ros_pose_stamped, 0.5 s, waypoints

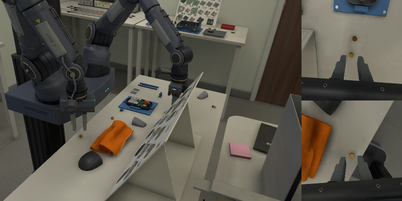R 249 -264 850, 0 0 -100, -86 -50 0, 24. L 517 36 850, 0 0 -100, -1 100 0, 24. Base. Camera 725 -910 1413, -28 83 -49, 93 36 7
right_pose: {position: {x: 0.2493, y: -0.2641, z: 0.8496}, orientation: {x: -0.867, y: 0.499, z: 0.001, w: 0.001}}
right_gripper: {position: 0.0242}
left_pose: {position: {x: 0.5166, y: 0.0364, z: 0.8498}, orientation: {x: -0.004, y: 1.000, z: 0.000, w: 0.000}}
left_gripper: {position: 0.0237}
base: {forward: 0.0000, left: 0.0000, turn_left: 0.000}

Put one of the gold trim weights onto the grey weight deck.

right_pose: {position: {x: 0.2494, y: -0.2642, z: 0.8495}, orientation: {x: -0.865, y: 0.502, z: -0.001, w: 0.000}}
left_pose: {position: {x: 0.5159, y: 0.0363, z: 0.8176}, orientation: {x: 0.001, y: 1.000, z: 0.003, w: 0.000}}
base: {forward: 0.0002, left: -0.0002, turn_left: 0.000}
